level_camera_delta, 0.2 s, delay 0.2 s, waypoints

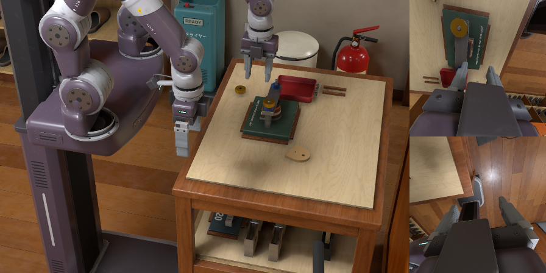R -45 968 1284, -1 100 0, -25 0 -97, 94. L 141 1014 1639, -1 100 0, -96 -1 29, 46. Base. Camera 1162, -1 60 80, 100 1 0

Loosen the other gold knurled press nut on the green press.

R500500500500500499500 L520500440499608500500 B500500500
